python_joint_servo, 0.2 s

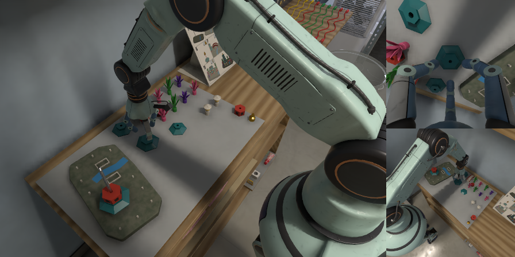R joints -1 53 87 1 37 -92, 564 9 840, 0 1 -100, -4 100 1, 51, tips 0 -34 146, 30 17 146, -29 16 146. Torso joints 322. Base. Camera 73 374 1516, 40 -52 -75, -79 -61 0
arm.servo_j([-0.014, 0.918, 1.512, 0.010, 0.648, -1.602])
arm.gripper.move(0.051)
arm.move_thumb(0.000, -0.034, 0.146)
arm.move_index(0.030, 0.017, 0.146)
arm.move_middle(-0.029, 0.016, 0.146)
torso.move(0.322)
base.move(0.000, 0.000, 0.000)

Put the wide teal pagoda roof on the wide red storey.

arm.servo_j([-0.016, 0.924, 1.516, 0.003, 0.632, -1.595])
arm.gripper.move(0.052)
arm.move_thumb(0.000, -0.034, 0.147)
